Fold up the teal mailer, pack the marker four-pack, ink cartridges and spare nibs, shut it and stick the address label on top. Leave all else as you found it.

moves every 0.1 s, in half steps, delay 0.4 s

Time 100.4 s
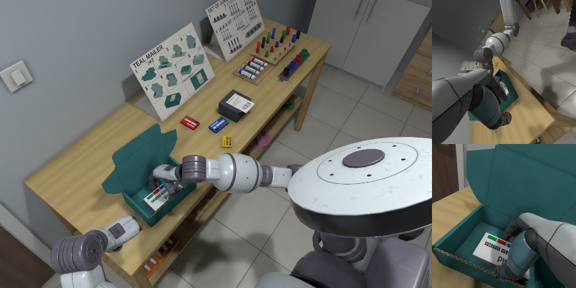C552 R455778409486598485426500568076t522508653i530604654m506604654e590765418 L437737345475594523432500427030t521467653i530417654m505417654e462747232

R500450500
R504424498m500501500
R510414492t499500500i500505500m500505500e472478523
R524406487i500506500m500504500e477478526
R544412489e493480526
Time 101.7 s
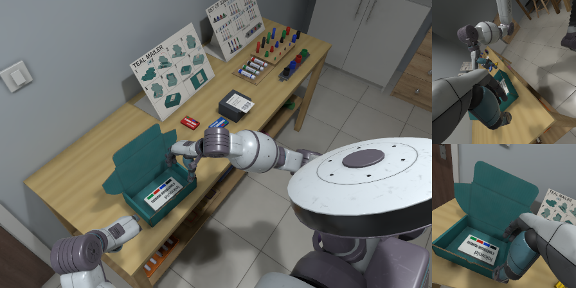C552 R479750422489599488426500567083t521506653i530609654m506610654e602755432 L437737346475594524432500427030t521467653i530417654m505417654e462747232

R560496612504500493500e574452529
R550496617506500494500e561452526
R541496621506500494500
R531494625505502496500
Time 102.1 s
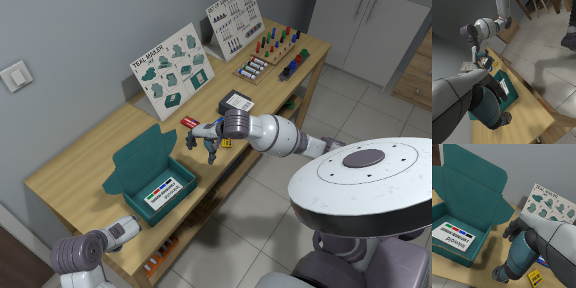C552 R496749443493599492426500567083t521506653i530609654m506610654e623746439 L437737345475594524432500427030t521467653i530417654m505417654e462747232

R525496628505502496500
R522496628507500497500
R520502627508500495500
R518514619508500495500
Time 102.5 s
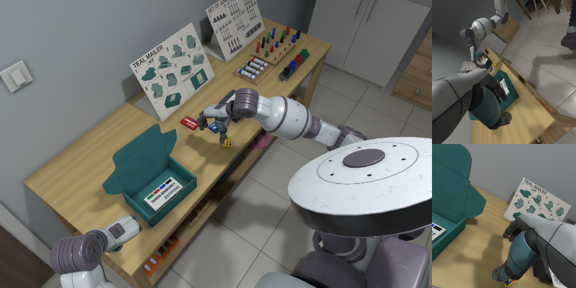C552 R504748465496600495426501567083t521506653i530609654m506610654e632738444 L437737345475594524432500427030t521467653i530417654m505417654e462747232

R513546590
R509578555
R504592524
R501586506
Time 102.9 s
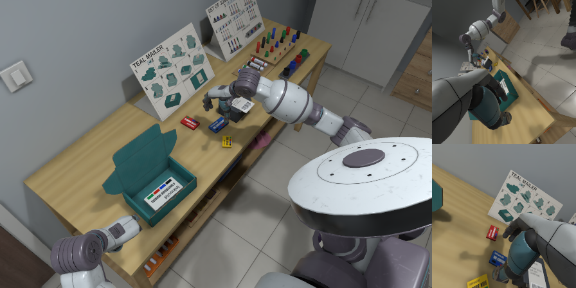C552 R508749495500600499426501567083t521506653i530609654m506610654e634730449 L437737345475594523432500427030t521467653i530417654m505417654e462747232

R498572496
R499556494
R501530498
hold
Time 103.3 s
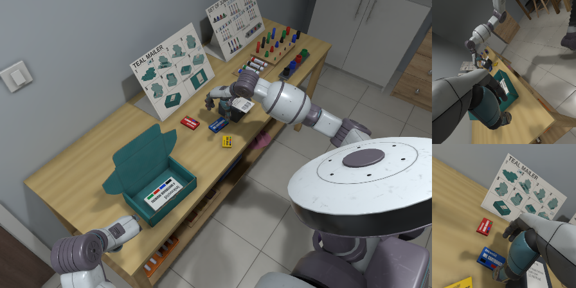C552 R510765503500600499426500567083t521506653i530609654m506610654e635734446 L437737346475594523432500427030t521467653i530417654m505417654e462747232

hold
R498498499
hold
hold
